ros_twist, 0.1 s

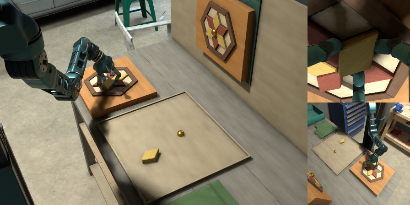R 424 392 64, 8 8 -99, -92 39 -4, 50, tips 0 -36 152, 28 16 151, -28 16 152. Base. Camera 43 -1060 1098, 31 72 -62, 90 -43 -6

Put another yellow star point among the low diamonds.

twist: {linear: {x: 0.000, y: 0.000, z: 0.000}, angular: {x: 0.00, y: 0.00, z: 0.00}}
gripper: {position: 0.051}
thumb: {thumb_x: 0.000, thumb_y: -0.022, thumb_z: 0.001}
index: {index_x: 0.011, index_y: 0.011, index_z: -0.010}
middle: {middle_x: -0.021, middle_y: 0.001, middle_z: 0.000}
cmd_vel: {linear: {x: 0.000, y: 0.000}, angular: {z: 0.00}}
